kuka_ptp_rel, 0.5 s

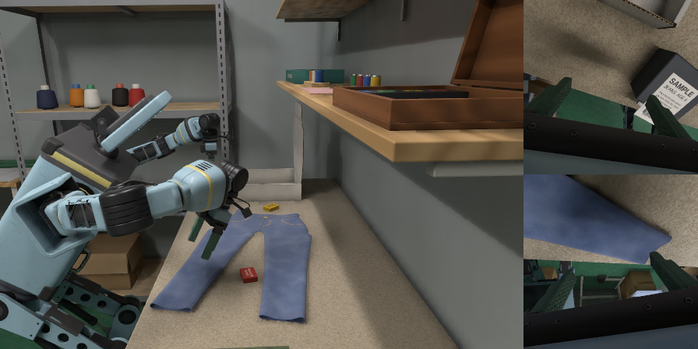R joints 150 52 -107 99 -61 115 -149, 441 -329 101, -47 -15 -87, 30 -96 0, 110. L joints 128 59 -66 101 97 -115 44, 504 353 136, 0 0 -100, 0 -100 0, 110. Torso joints 255. Base. Camera 460 -1283 561, 16 95 -27, 99 -16 -1

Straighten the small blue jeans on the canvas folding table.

R: PTP_REL {A1 0.05, A2 -0.21, A3 0.03, A4 0.05, A5 0.15, A6 0.00, A7 0.28}
L: PTP_REL {A1 -0.10, A2 0.25, A3 0.03, A4 -0.03, A5 -0.01, A6 0.11, A7 -0.28}
SET_base({forward -4.7, left -52.6, turn_left -5.52})
